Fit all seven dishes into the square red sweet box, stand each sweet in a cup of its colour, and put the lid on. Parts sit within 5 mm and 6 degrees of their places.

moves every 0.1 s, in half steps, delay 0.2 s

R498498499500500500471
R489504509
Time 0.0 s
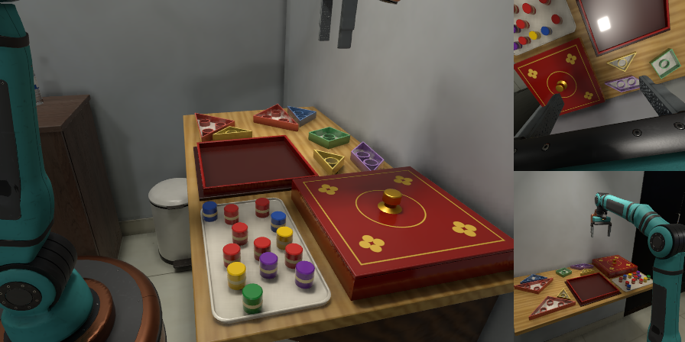C528 R534519407500600500491500600110

R476512525
R456526547500498500500
R438540567500496500500
R426548580500494500500
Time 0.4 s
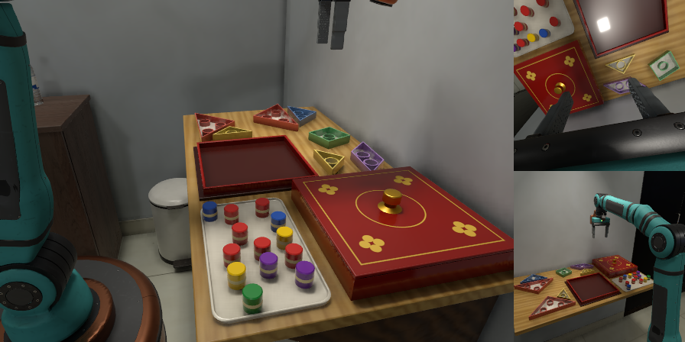C528 R532521410500600500490500600081

R420552586
R419554588500496500500
R418554589500496500500
R419552590503496499500
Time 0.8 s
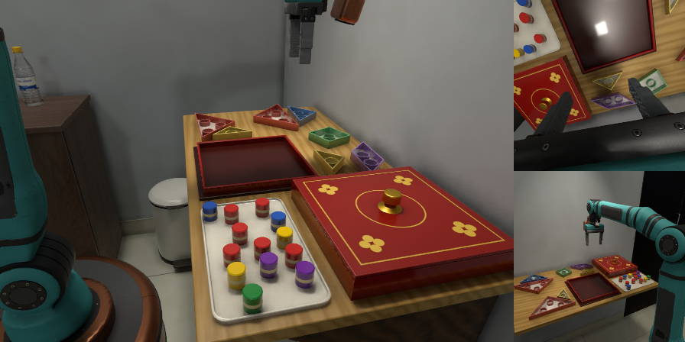C528 R519530424500600499488501599081

R420554589503496499500
R419554588503496499500
R419554588502494501500
R419552588
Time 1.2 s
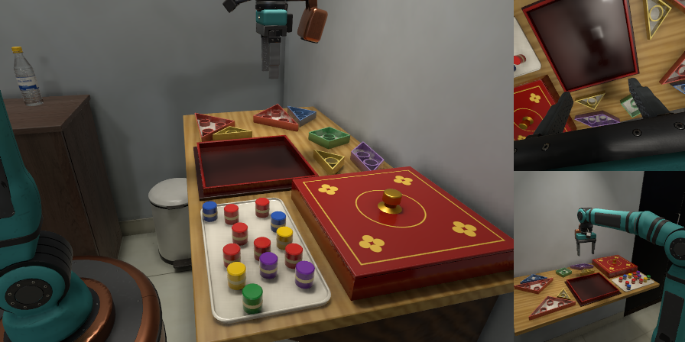C528 R505540441500600500485500599081

R420552589502496501500
R420554589500496500500
R418554589500494500500
R418554589
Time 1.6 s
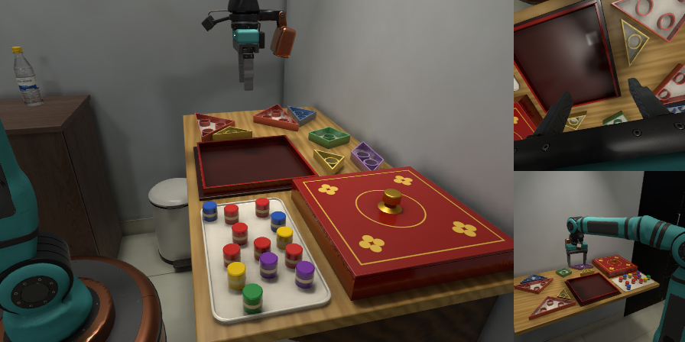C528 R489551459500600499482501598081

R419552588502496501500
R420554589503496499500
R420554589502494501500
R423556585
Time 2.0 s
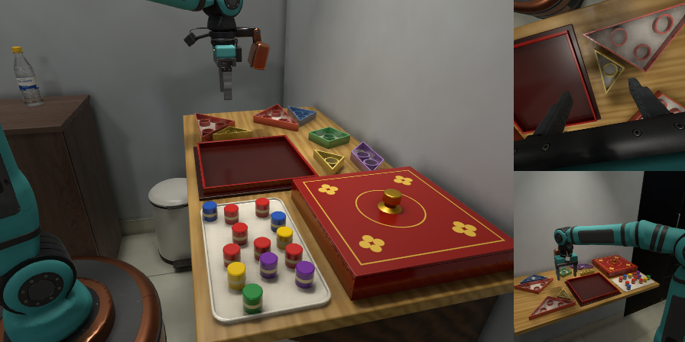C528 R476560473500600499479501598081

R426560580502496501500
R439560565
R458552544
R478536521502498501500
